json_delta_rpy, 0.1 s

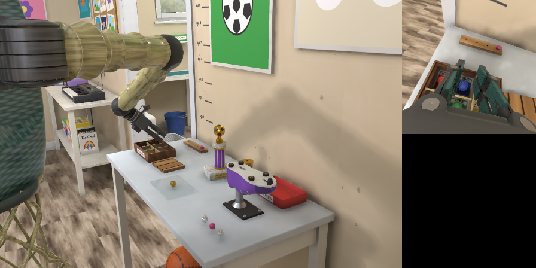R 921 88 846, 60 -39 -70, -54 -84 0, 30. Base. Camera -407 -877 1344, 84 46 -29, 48 -88 -3

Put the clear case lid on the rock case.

{"arm": {"position": {"x": -10.4, "y": -8.7, "z": 6.1}, "rotation": {"roll": 0.1, "pitch": 0.2, "yaw": 1.5}, "grip": 0.43}}
